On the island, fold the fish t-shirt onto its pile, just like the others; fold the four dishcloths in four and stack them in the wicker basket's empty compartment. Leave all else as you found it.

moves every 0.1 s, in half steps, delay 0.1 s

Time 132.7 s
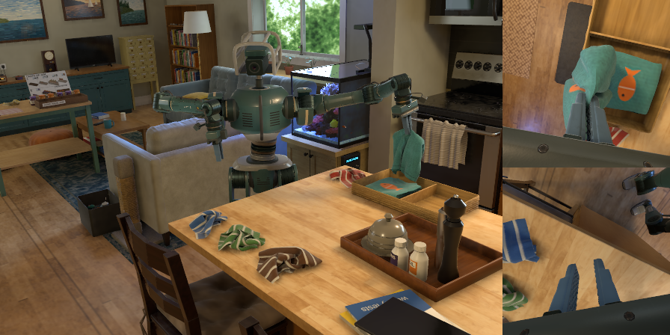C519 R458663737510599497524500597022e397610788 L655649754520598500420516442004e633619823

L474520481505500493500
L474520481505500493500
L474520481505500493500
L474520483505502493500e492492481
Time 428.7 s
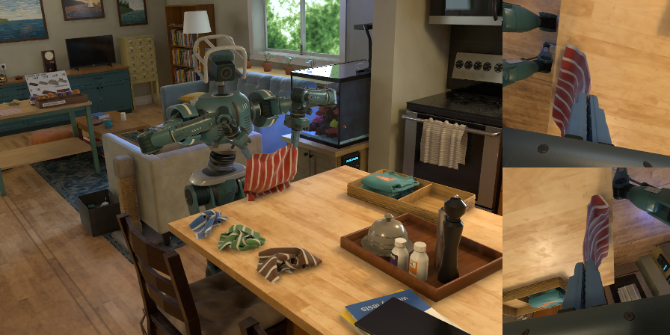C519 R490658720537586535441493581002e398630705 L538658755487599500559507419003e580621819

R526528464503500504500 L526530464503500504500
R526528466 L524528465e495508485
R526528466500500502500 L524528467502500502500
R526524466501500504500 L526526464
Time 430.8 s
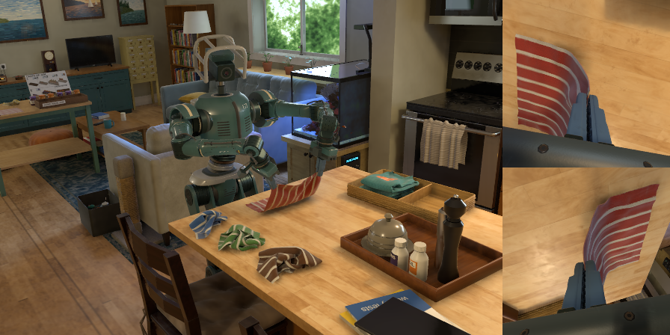C519 R511677691531587537441486580002e428636704 L560678726483598505559514420003e569630798

R487504517492500491500 L491502518491500494500
R479506527487500488500 L483504530486500489500
R476504531485500487500 L480504534484500489500e535494554
R478506531487500486500 L482504534484500489500
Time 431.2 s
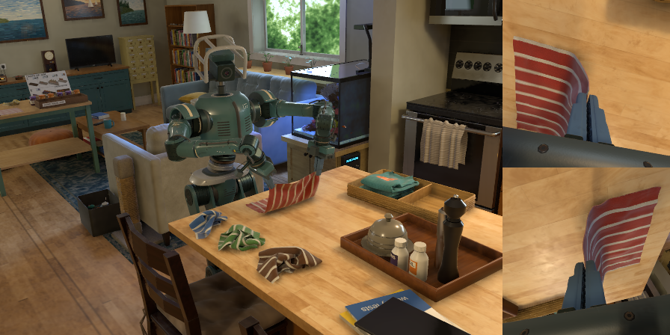C519 R508678695536588531441496581002e416637703 L557679731490599497559504419003e575630807

R478508531487500486500 L482504534484500489500
R478510531487500486500e444504505 L480508534486500491500
R477514529489500488500e446500506 L480514532488500492500
R479520527490500490500e451504508 L480518531488500492500
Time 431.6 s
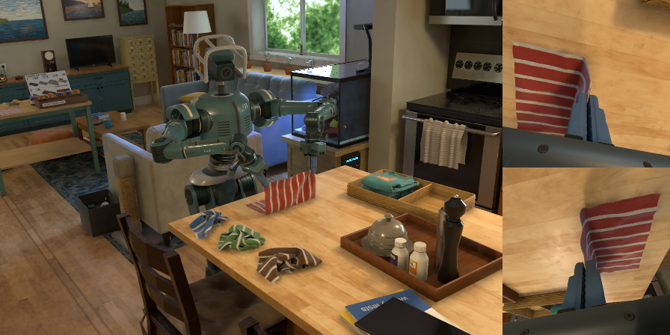C519 R503680702546586522441510580002e403638704 L553681739498599486559490420003e580630817

R479520527490500490500 L479520529488500492500
R477520529490498490500 L479518529488500492500
R477520527490498490500 L480518531488500492500
R477522527490500490500 L480518531488500492500
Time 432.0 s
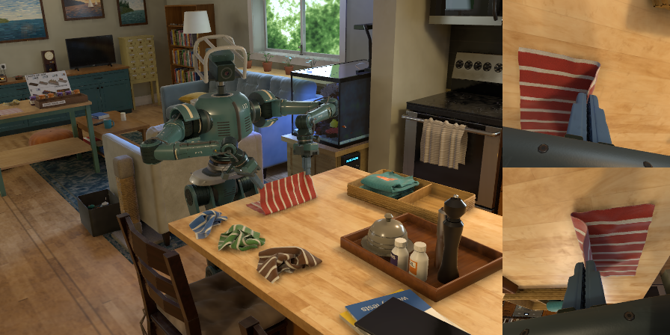C519 R498684709553584516442522579002e393641707 L548685745504597477558479421003e583632824

R479520527490500490500 L480518531488500492500
R479522527488500490500 L481522528488500490500
R480526524486500491500 L483528526488500490500
R482532522486500491500 L483530526486500491500
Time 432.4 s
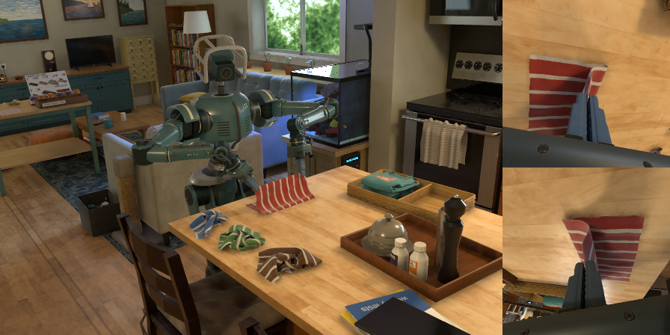C519 R493689715559580509444533576002e385643710 L544690752511594468556467424003e584635828

R482532522486500489500 L484530523486500489500
R482532522486500489500 L482530524486500489500e502516508
R482532522486500491500 L482530524486500491500e502516508
R483532520484502491500 L484530523486500491500
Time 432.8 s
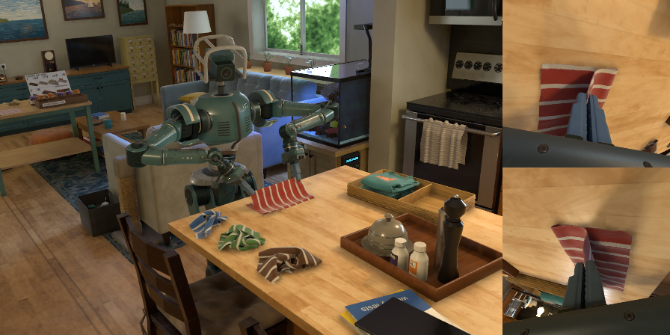C519 R490696720566575501447546572002e379646713 L540697757518589457552454428003e585639831

R487534515482502491500 L487530519486498489500
R490536512482502491500 L491530514486498489500
R490536510482504493500 L492530512486500491500
R491528508487504494500 L492524510488500492500
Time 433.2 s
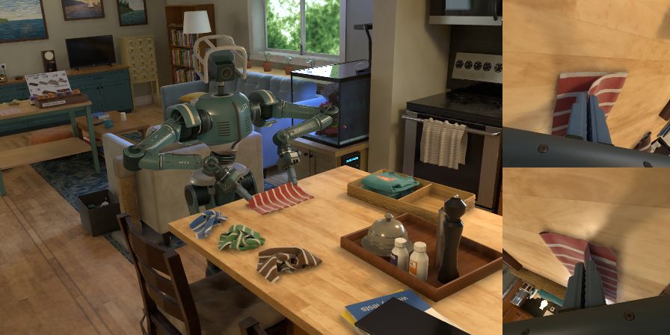C519 R487704724571570491452557566002e375651716 L537704761525582448548443434003e584646831

L495512505493500495500
R500502500498500498500
hold
R500500500
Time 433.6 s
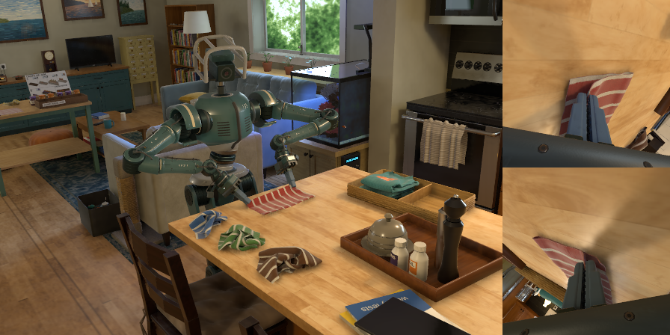C519 R486706725572568487454561564002e375652717 L536706762528578444547438436003e583648831

hold
R500500498500500500514 L502500500500500500513
hold
hold
hold
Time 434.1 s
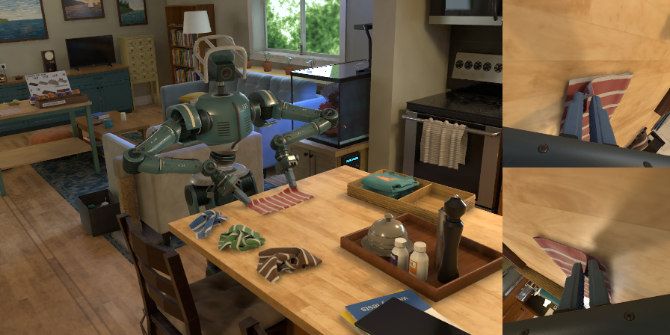C519 R486706725572568487454562564016e375652717 L537706762528578444547439436016e584648831

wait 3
R500500502
hold
R500500502
hold
hold
R497498507 L495500507
R492496512 L492498512
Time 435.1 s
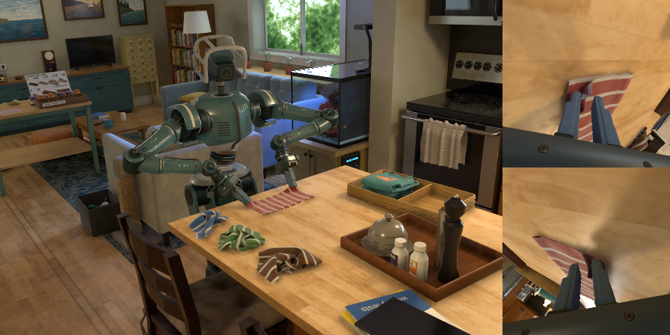C519 R486706725572568487454562564016e375652717 L537706762528578444547438436016e583648831

R490496512 L493496514
R490496510 L493496514
R488490511501502504500 L493492514502500502500
R488484511504502507500 L493486514507500505500
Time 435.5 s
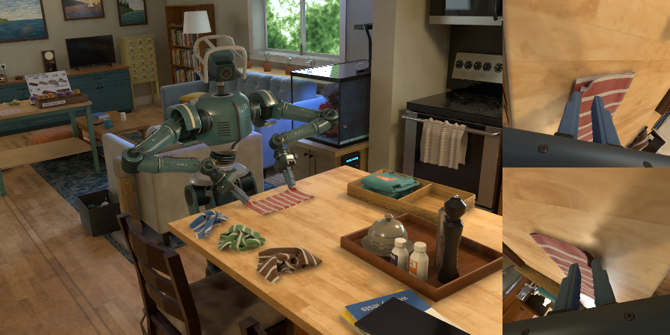C519 R484705728572568487453561564016e373651718 L534705765527579445547439436016e584648831

R488480511506502509500 L494484513507500505500
R488480511506502509500 L496486511507500505500
R493488507 L497490507505500503500
hold
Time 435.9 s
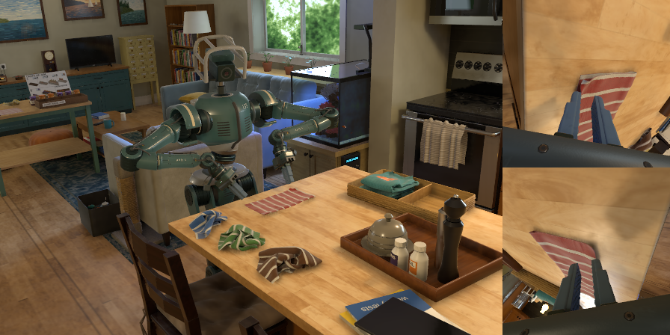C519 R481701730567573488451556567016e373649718 L533702768525582449549444433016e584646832

hold
hold
hold
R514492487504496509518 L501490496505494507518
R530482476506490519500 L500482492511486514500
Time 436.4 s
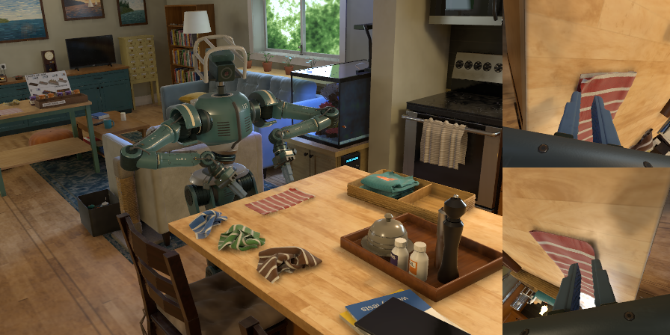C519 R482700729565575490449554567017e375649716 L533701768524584451551446433021e584645832

R535478471508488521500e561478466 L500478490513484516500
R533478473508488521500 L500478490515484515500
R533476473508488521500 L500478490515484515500
R533476473509488523500 L500478488513484516500
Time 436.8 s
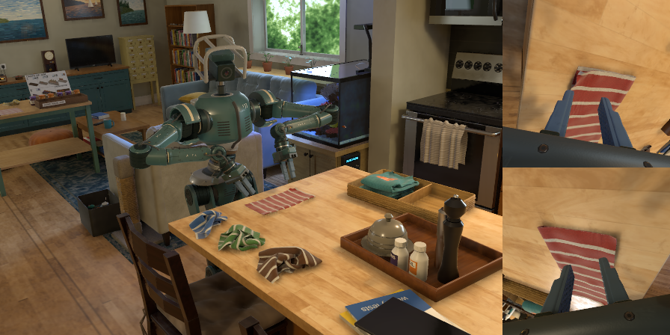C519 R490695723553585500435541564034e387644709 L533696765519591463565460435034e584641828

R533476473509488523500 L500478488513484516500
R534478475506486521500 L498478488513484516500e497482484
R535486481503480518500 L489486488509480515500e496488480
R537496489501474514500 L481496487502472512500e493500473
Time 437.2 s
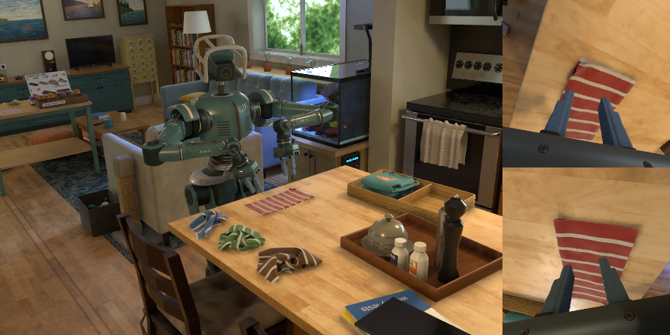C519 R498691717538592509422526557034e402641705 L532691762512596473578474443034e583638825

R539500492498470513500 L477500488502468512500
R540500494498470511500 L477500488502468512500
R540500494500470510500 L477500488502470512500
R537500493500470512500 L477502488502470512500
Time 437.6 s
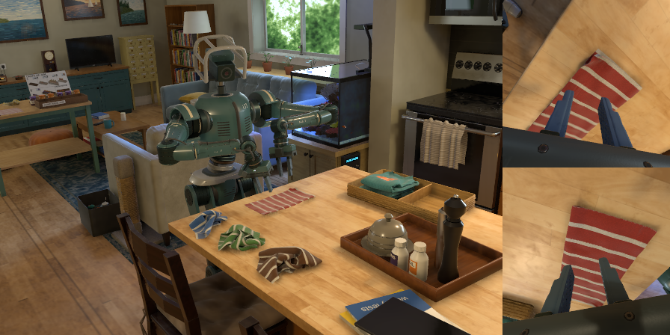C519 R506691715526595516409519537034e417640703 L527691760510597477591482463034e581639818

R539500490498470513500 L477502488502470512500
R539500490498470511500 L479500488502470512500
R537500493498470511500 L477500488502470512500
R535502493498470511500 L477500488502470510500
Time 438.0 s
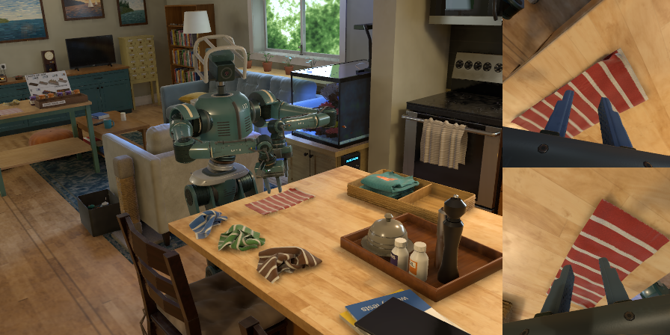C519 R515691713513597520402510515034e433639705 L522691757507598481599491486034e578641812

R529506502498470509500e556488515 L481506485502470508500
R520510510497470505500 L486510482501470506500
R515512513496470503500 L489512484499470504500
R513514514498470502500 L489512484498470502500
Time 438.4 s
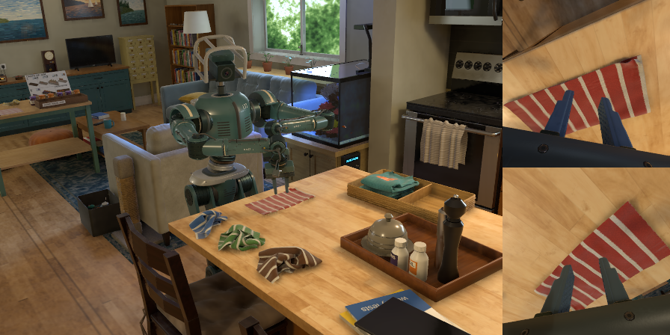C519 R520693715503598520401505491034e443638709 L519693754507598483599495509034e575644807

R515514513498470502500 L488514482498470502500e486504478
R515514513496472501500 L486514482499470504500
R515514515496472501500 L487512484499472504500
R515514515498470502500 L489512484501472504500
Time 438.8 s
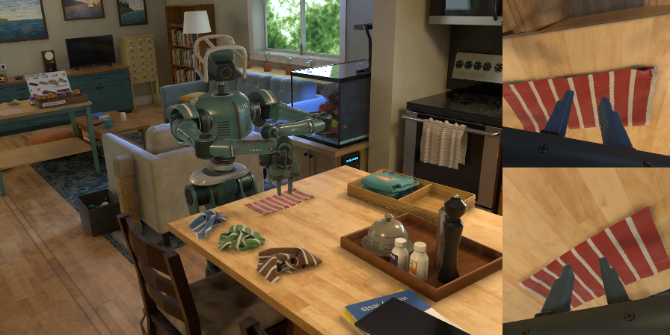C519 R523696718498598518405504469034e450639711 L516696750509598484595497532034e571646803

R517512513498470502500 L488512482501470504500
R517512513496470503500 L487514484499470504500
R515512513496470503500 L487514484498470502500
R515512513498472502500 L489512484498472502500
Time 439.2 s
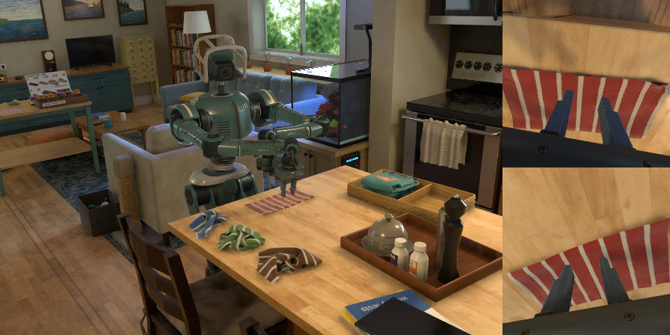C519 R527699721491598515415501447034e457640715 L513699746510598485585499553034e567649798

R508508509 L494508491500484502500
R502504502500496500500 L498502498
hold
hold
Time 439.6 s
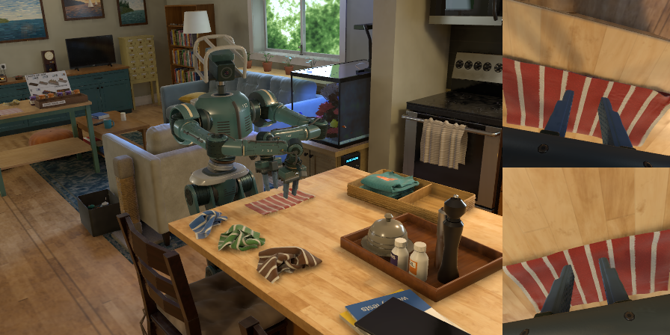C519 R528700722490598514419500441034e459641717 L512700745510599486581500559034e566650797

R500510502498500498500 L502510500502500502500
R498520502495500497500 L504518499505500503500
R498524502493500495500 L504522499505500505500
R498522502493500495500 L504522501505500505500
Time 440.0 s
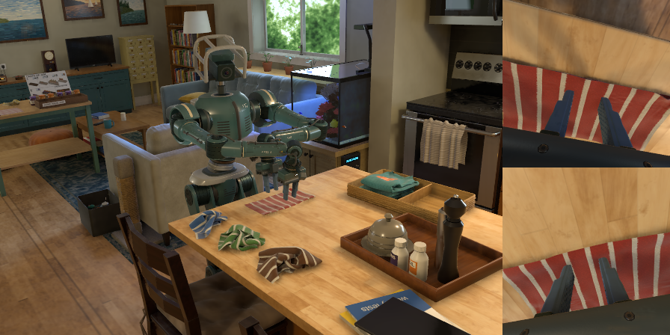C519 R528704722492599511419500441034e457642716 L513703745508599489581500559034e566651798

R499522504493500495500 L502522502507500505500
R498522502495500495500 L502522500507500503500
R500520500 L502518500502500502500
R500518500e504502501 L500514500
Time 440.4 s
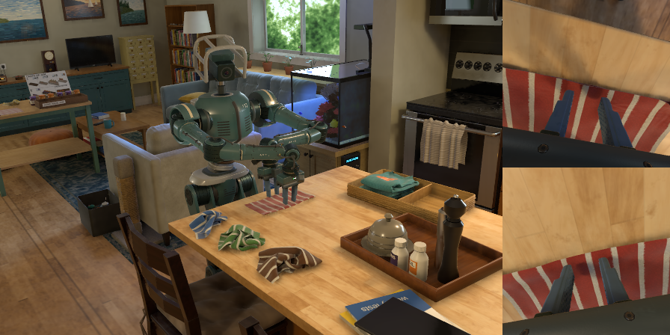C519 R527708723495600508419501441034e456644715 L513708745505600493581500559034e566654798

R502516500498500500500 L500512500
R502512500 L500512500
R500508500 L500508500
hold
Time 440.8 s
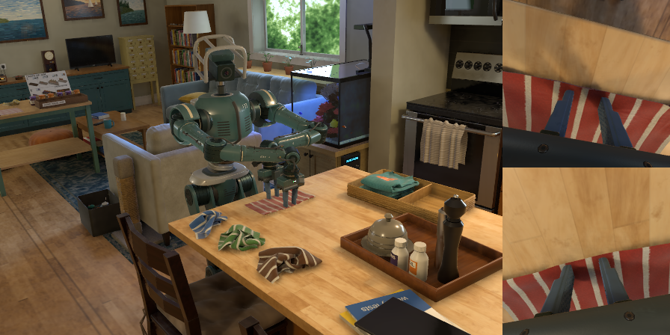C519 R528711723495600507419500441034e456644716 L513709745506600492581500559034e566655799

hold
R500506500502500500493 L500506500500500502493
hold
R498506500500500500493 L500506498500500500493
R500506500500500500493
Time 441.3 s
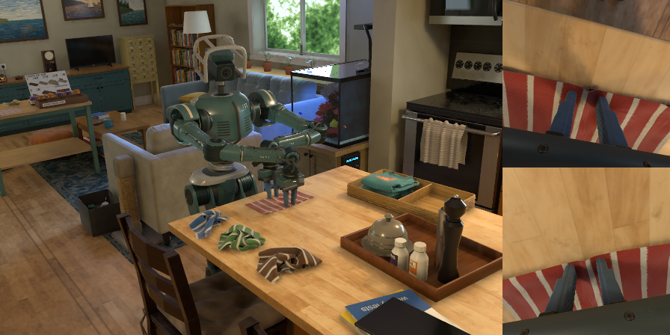C519 R528711723495600507419500441025e456644716 L513709745505600493581500559023e566655799

R500506500500500500493 L500506500500500502493
R500506500502500500493
R500506500502500502493 L500506500500500500494
R500506500500500502495
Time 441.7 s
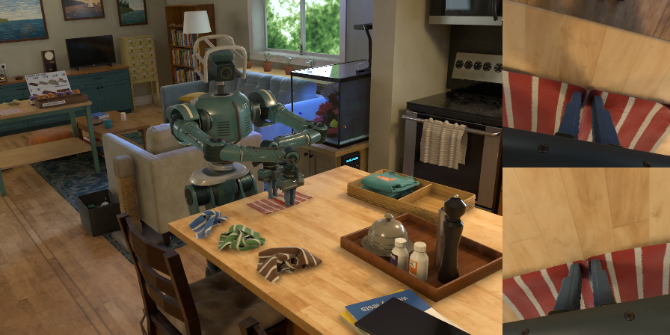C519 R528711723495600507419500441011e456645716 L513709745505600493581500559011e566655799

R500506500500500500496 L500506500500500500497
hold
R500506500502500500497 L500506500500500500497
Le502496500
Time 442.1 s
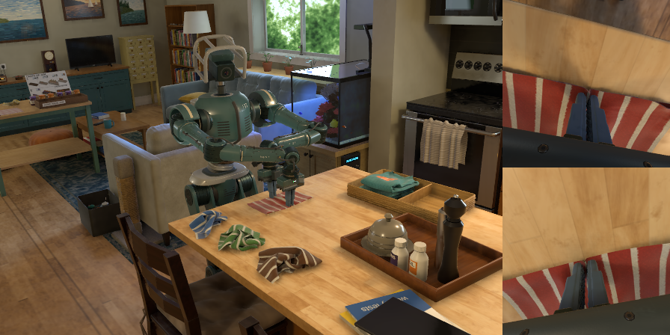C519 R528711723495600507419500441005e456645716 L513709745506600493581500559003e566655799

hold
hold
hold
R500506500500500500504 L502506500500500502504
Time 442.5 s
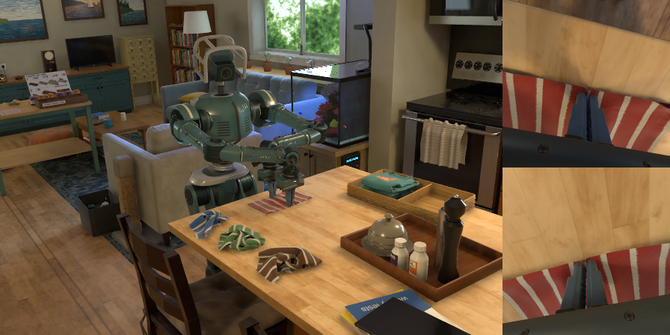C519 R528711723495600507419500441004e456645716 L513709745506600492581500559002e566654798

hold
hold
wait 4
R500492500 L502494500
R500480500 L502480502
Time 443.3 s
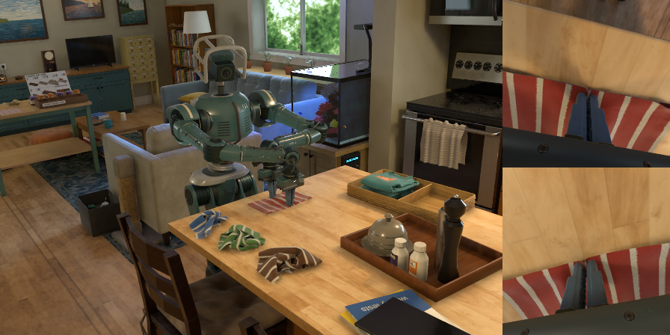C519 R528710723495600507419500441004e456644716 L513709745505600493581501559003e566654799

R500470500 L500472500
R498468502 L498470500
R500470500 L500470500
R500472500 L500472500
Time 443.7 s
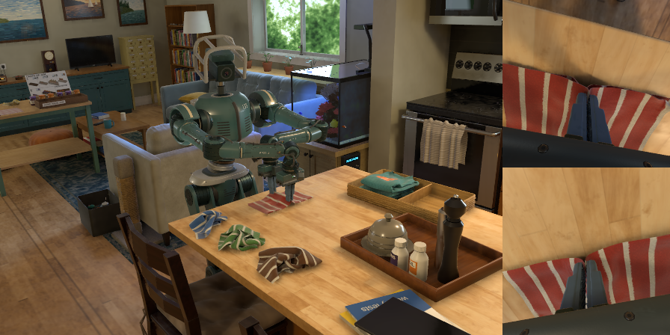C519 R528703723495600507419500441004e456641715 L513703745505600493581501559003e567651798

R500484500 L500482500
R500494500
hold
hold
hold
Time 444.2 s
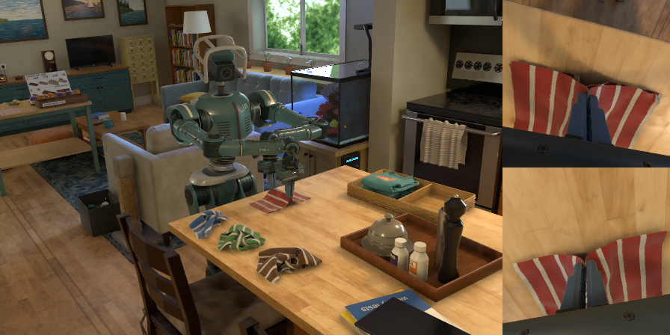C519 R528701723495600507419500441004e456640715 L513700745505600493581501559003e567650798

hold
L500504500500500500540
L500506500500500500540
L498508498500500500540
L498506498500500500540
L498506498500500498535
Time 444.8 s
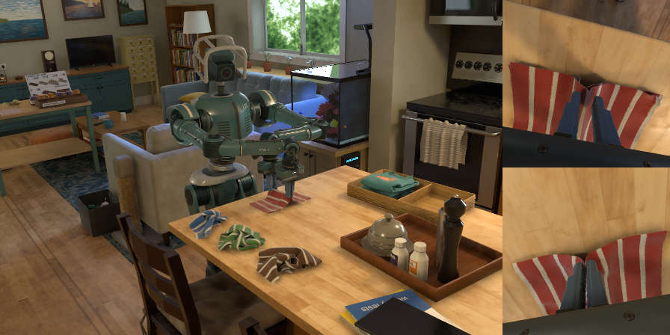C519 R528701723495600507419500441004e456640715 L513702745505600493581500559026e566651798

L500506498
L500510500
L500516500
L500518500
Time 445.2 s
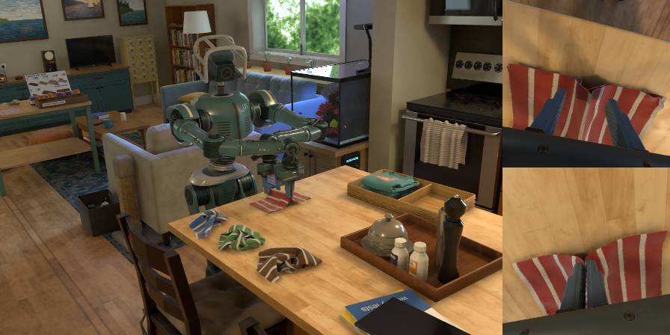C519 R528701723495600507419500441004e456640715 L513703745506600493581500559056e566652798

L500520500
L500520500
L500518500
L500510500
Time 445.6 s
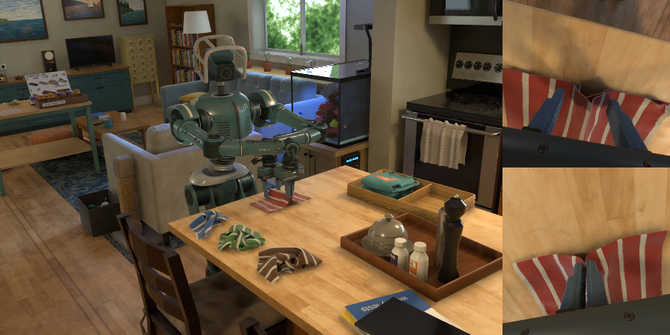C519 R528701723495600507419500441004e456640715 L513708745506600493581500559056e566654798

hold
hold
L500500500500500502493
hold
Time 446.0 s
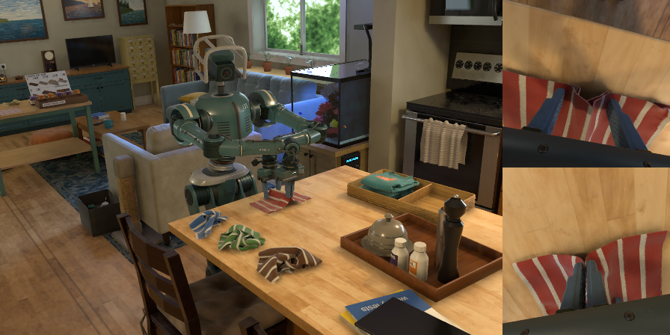C519 R528701723495600507419500441004e456640715 L513709745505600493581500559052e566654798

L500500500500500500493
L500500500500500500493
L500500500500500500493
L500500500500500500493
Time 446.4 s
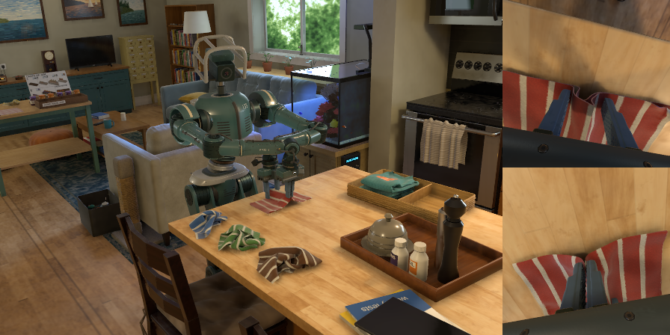C519 R528701723495600507419500441004e456640715 L513709745505600493581500559038e566654798

L500500500500500500493
L500500500500500500493
L500500500500500500493
L500500500500500500493
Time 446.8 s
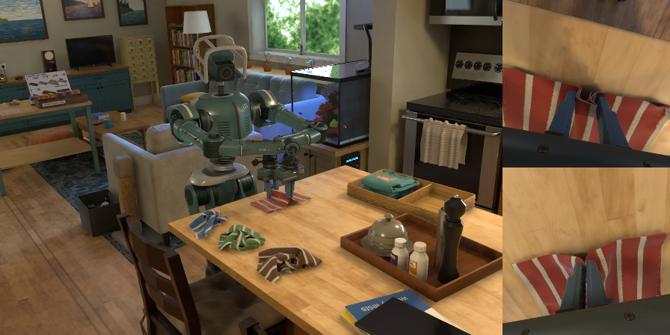C519 R528701723495600507419500441004e456640715 L513709745505600493581500559024e566654798

L500500500500500500493
hold
L500500500500500500493
hold
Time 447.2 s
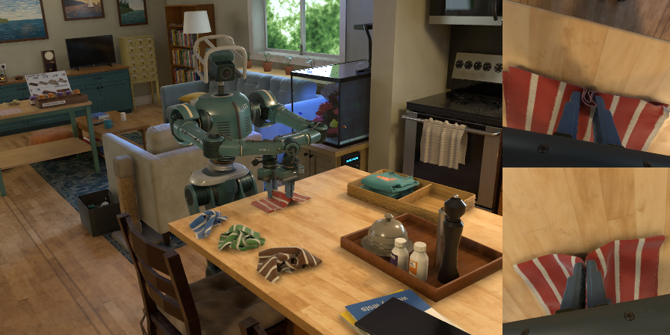C519 R528701723495600507419500441004e456640715 L513709745505600493581500559011e566654798

L500500500500500500496
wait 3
L500500500500500500497
hold
L500500500500500500497
hold
L500500500500500500497
hold
hold
L500490500
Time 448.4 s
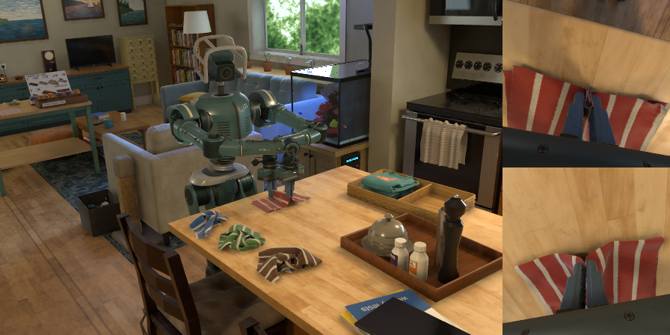C519 R528701723495600507419500441004e456640715 L513709745505600493581500559009e566654798

L500478500
L500474500
L500476500e504480497
L502476500
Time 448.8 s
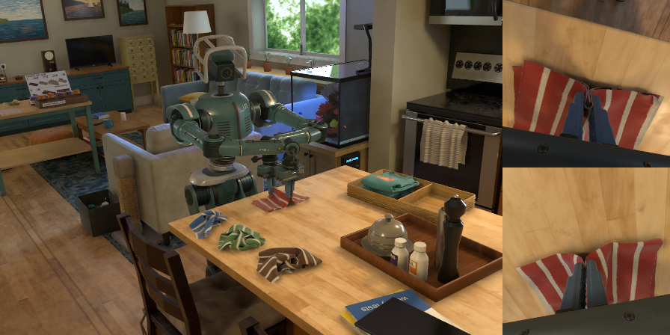C519 R528701723495600507419500441004e456640715 L513703745505600493581500559009e566651798

L502478502
L500486502
hold
hold
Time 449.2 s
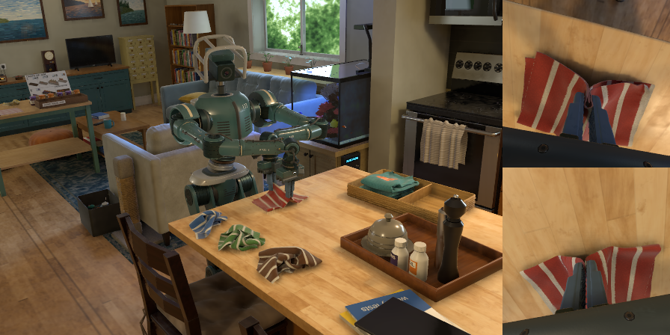C519 R528701723495600507419500441004e456640715 L513700745505600493581500559009e567650798

hold
R500482500 L500490500
R500464500 L500482500
R500458500 L500478500
R498458500 L500476500
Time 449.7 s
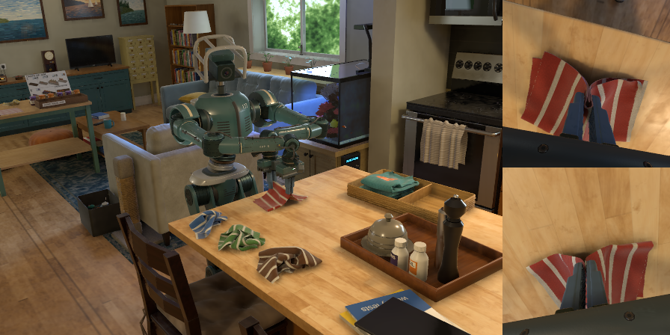C519 R528695723495600507419500441004e455637714 L513697745505600493581500559009e567648797

R498452498500502502500e500470498 L500464500500502498500
R498446498500506502500e500466500 L502452500500506498500e499488496
R496444501502508502500e498470500 L502448502498508500500e504472499
R496444499502508502500 L505448503498508500500
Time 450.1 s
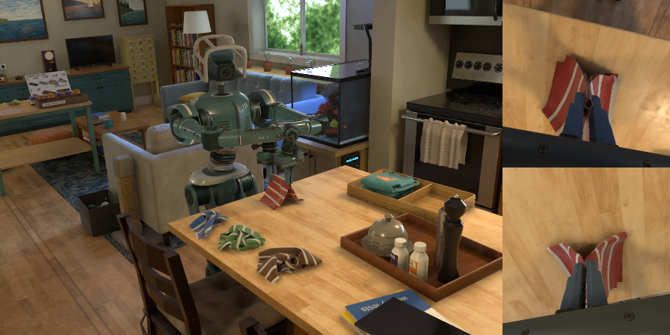C519 R527684723495600508417500444004e455631714 L513688745505600492583500556009e567644797

R495444497500506502500 L504446501500508498500
R496446499500508500500 L502450502500508498500
R494458499502518500500 L506460501498516498500
R489470498502526502500 L513470502498526500500
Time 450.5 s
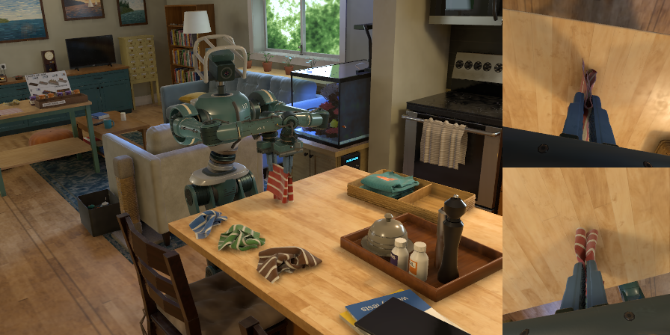C519 R526672722495599509412500452004e454626714 L514677745505599490588500548009e568637797

R487478498500530502500 L515476501500530500500
R487478498500530500500 L515476501500530498500
R485474499502530500500e478480492 L513476502500530498500
R485474499502530500500e482482493 L513476502500530500500
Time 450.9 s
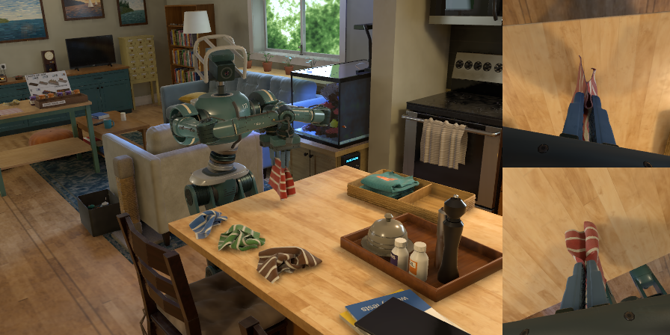C519 R523667722497599511404500473004e450623713 L517671746503599489596500527009e570635799

R487476498500530500500 L513476502498530500500
R487476498500530502500 L515476501498530498500
R487476496500530502500 L513476504500530498500e509476513
R487476496500530500500 L513476502500530500500e512464518
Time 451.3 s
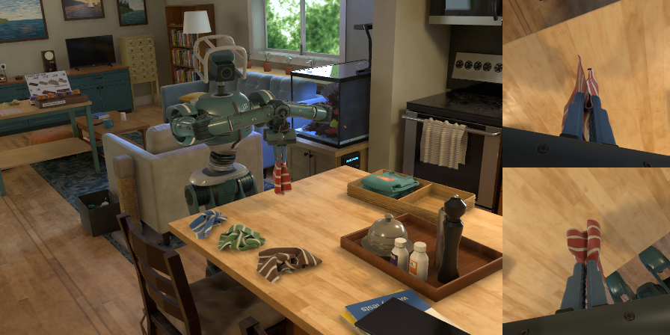C519 R520661721499599512400500496004e447620711 L520666746500599488600500504009e572632802

R487476498502530500500 L513476502500530500500e509470517
R487476498502530500500 L513478502500530498500e506486511
R488482502500528500500 L512482498498528498500
R489488504500528500500 L511488496498528500500
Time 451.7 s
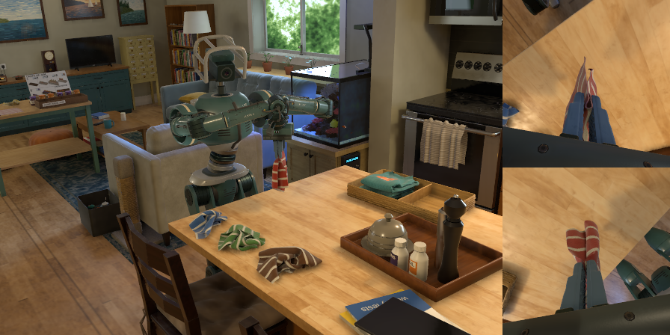C519 R518656721503599512402500519004e443618710 L523661746498599488598500481009e574628805

R489492506500530500500 L511494494500528500500
R489492506502530500500 L511494492500528500500
R489492506502528500500 L511492494500530500500
R489492506500528500500 L511492494500528500497
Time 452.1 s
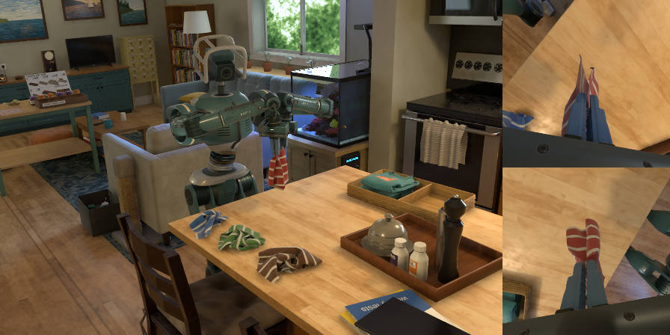C519 R515655722505599512409500541004e439617709 L525659745494599488591500459003e574628805

R489492508500528500500e483488497 L513492493500528500500
R489492506502528500500e481488498 L511492494498530500500
R489492506502530500500 L511492494498530498504
R489494506500530500500 L511492494500528498500
